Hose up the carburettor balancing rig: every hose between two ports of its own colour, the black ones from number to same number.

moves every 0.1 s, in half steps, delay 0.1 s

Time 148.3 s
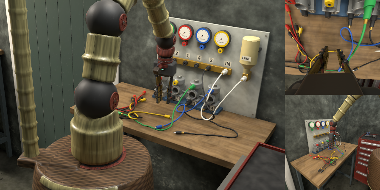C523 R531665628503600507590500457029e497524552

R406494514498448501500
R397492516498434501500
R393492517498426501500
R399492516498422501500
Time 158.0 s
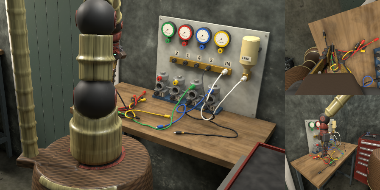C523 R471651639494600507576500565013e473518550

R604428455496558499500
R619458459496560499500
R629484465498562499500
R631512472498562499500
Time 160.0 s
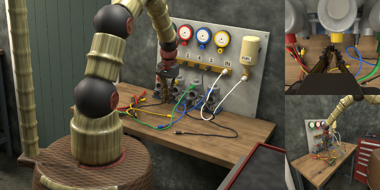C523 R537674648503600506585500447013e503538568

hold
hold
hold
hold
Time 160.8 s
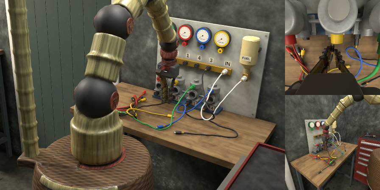C523 R537674648503600506585500447013e503538569

R497496497
hold
hold
hold
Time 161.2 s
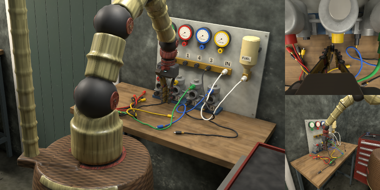C523 R537674648503600506585500447013e503538568

R503496505500496500500
R507496511498492501500
R508496514
R508496514
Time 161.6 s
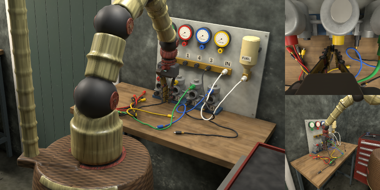C523 R538674649503600505586500450013e503539569

R510494516504500499500
R513490517505500497500
R514488521507500496500
R517486527509500496500
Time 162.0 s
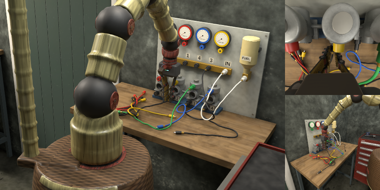C523 R539674651503600505587500450013e504541571

R518484528
R518484530509500494500
hold
hold
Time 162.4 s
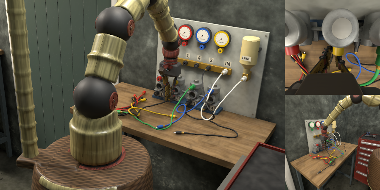C523 R540674653503600505587500450013e505542572

hold
hold
R508488514506498498500
R503492505502498501500
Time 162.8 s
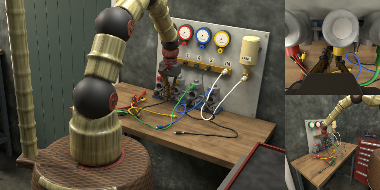C523 R540674653504600505587499450013e505543573

R499494498501498502500
R496496493501500502500
R496498493
hold
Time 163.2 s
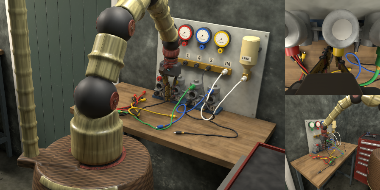C523 R540674653503600504587500450013e505542572

hold
R494498493498500501513
hold
hold
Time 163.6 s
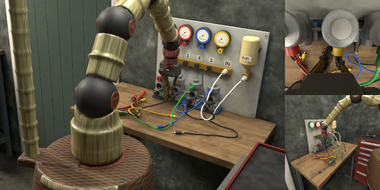C523 R540674653503600505587500450013e504542571

hold
hold
hold
R500496500
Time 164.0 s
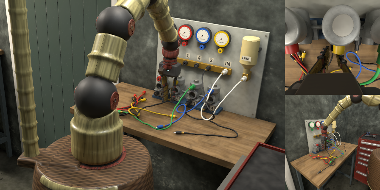C523 R539675652502600504587500450026e504541571

hold
R498484492
R493462479
R490446468502514499500
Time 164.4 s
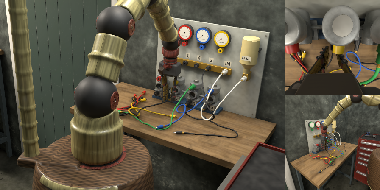C523 R539673652502600504587500450026e504541571

R489448457502538499500
R491460457500560500504
R492470461499572498500
R495476466499576498500
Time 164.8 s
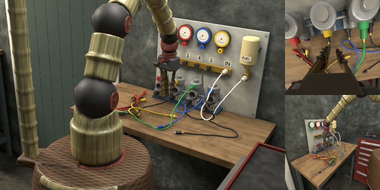C523 R537664644504600505569501428026e501533564

R495480466499578498500
R497480466499578498500
R495480464499578498500
R497480464499578498500
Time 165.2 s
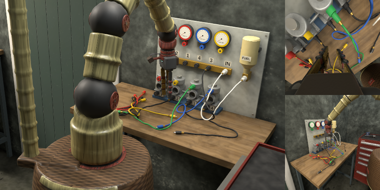C523 R537661637507600502522500402030e499528559

R496484460499578498500
R497494455499568498500
R495510450499552498500
R499528455500532500500
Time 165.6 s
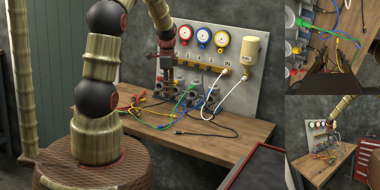C523 R536659631508600498477500403030e497525555

R499544473
R503548487498504501500
R507538494
R507522496
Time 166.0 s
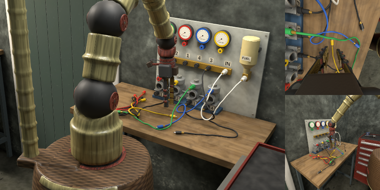C523 R536668624507600496463499407030e499527556

R505508495502500499500
R500502494
hold
hold
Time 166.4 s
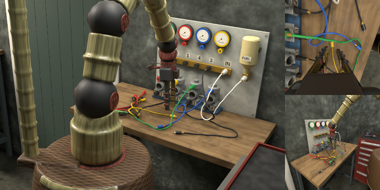C523 R537670624507600497463500407030e500529557

R500498500
hold
hold
hold
R503516495
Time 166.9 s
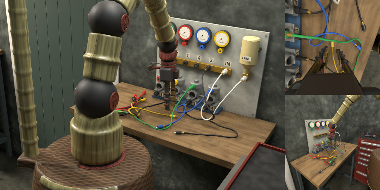C523 R537670624507600497463500407030e500529557

R507534494500498500500
R507546494
R506538498
R503526497
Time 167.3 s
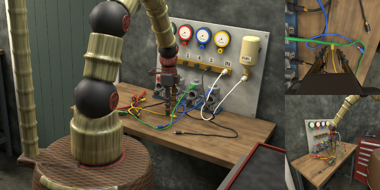C523 R539677624507600497464499407030e502532559

R501514498
R499504498
hold
hold
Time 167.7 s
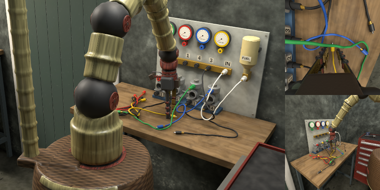C523 R539681624507600497464500407030e503534561

R499498498501500502470
hold
R499498498500500500500
hold
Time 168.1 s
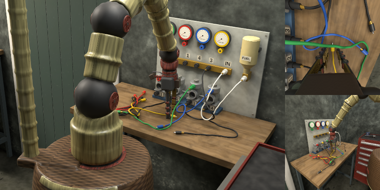C523 R539681624506600497464500407030e503534561

hold
hold
hold
hold
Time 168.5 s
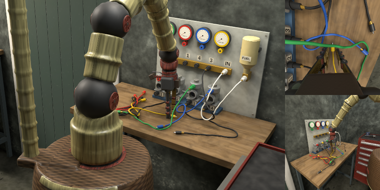C523 R539681624507600497464500407022e503534561

hold
hold
hold
hold
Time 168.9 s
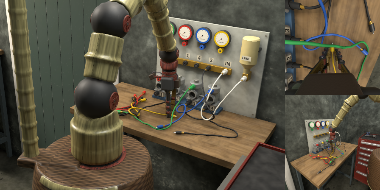C523 R539681624507600497464500407013e503534561

hold
hold
hold
hold
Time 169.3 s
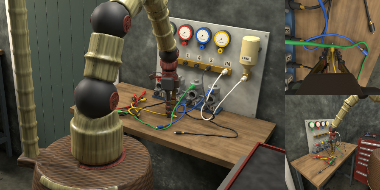C523 R539681624507600497464500407013e503534561

R498474499
R498450499500496500500
R498424499502474499500
R497416497500450500500
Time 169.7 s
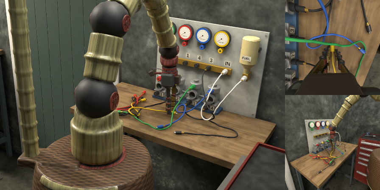C523 R539675624507600497466500406013e502532559

R498416499500432500500
R496424499498424501500
R497432503498420501500
R494438510498420501500
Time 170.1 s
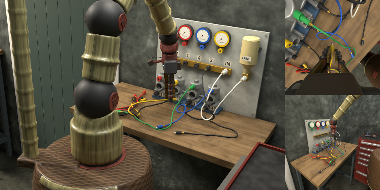C523 R538659624508600502513501401013e498523551

R490452523500420500500
R483466539500422500500
R483490556500422500500
R486510568501426502500
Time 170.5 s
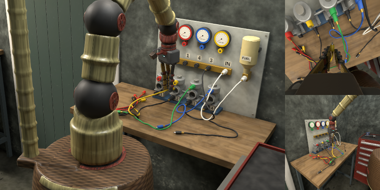C523 R536651629507600505563500422013e496520548

R503516567501444502500
R517510558502468499500
R523502542502488499500
R517498527
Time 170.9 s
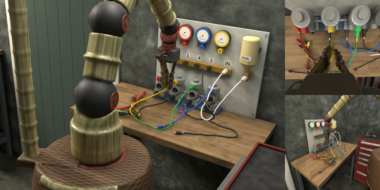C523 R537654642504600506584500446013e498526557

R512494515
R507496511
R503498505
R502498501
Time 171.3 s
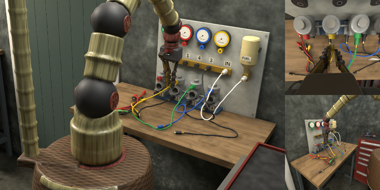C523 R540654646504600507585500447013e500528560

hold
hold
hold
R498496499
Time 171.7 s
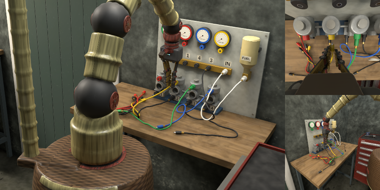C523 R540654647504600507585500447013e500528560

hold
hold
R501496504
R504496507
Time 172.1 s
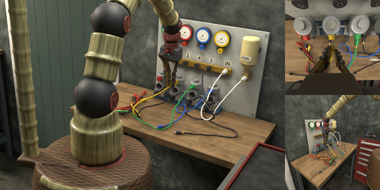C523 R540654647504600507585500447013e500529560

R505496513
R507496513
R510494516502500499500
R513490517503500497500
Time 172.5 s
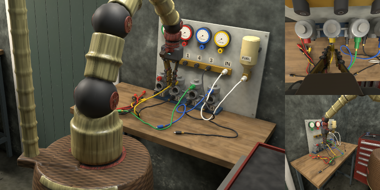C523 R541654649504600506585500447013e501530562

R516488523507500496500
R518488528509500496500
R521486532
R521486534511500493500
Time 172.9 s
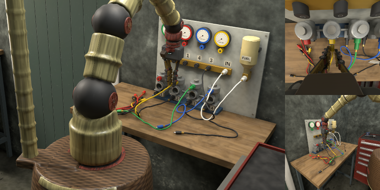C523 R542654650504600506585500447013e502532564

R521486534
hold
hold
hold
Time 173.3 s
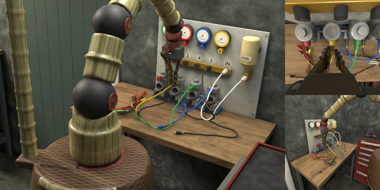C523 R542654651504600506585499447013e503533565

R510488514508500498500
R503492505504500499500
R499494498502500501500
R496496493501500502500
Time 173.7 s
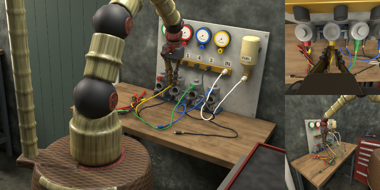C523 R542654651504600506585500447013e503532565

hold
R496496493
hold
hold
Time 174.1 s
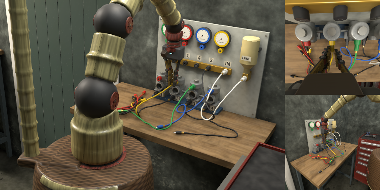C523 R542654651503600506585500447013e502531563

R497494495
R497494495500500500500
hold
R497494495
R497494495500500500513
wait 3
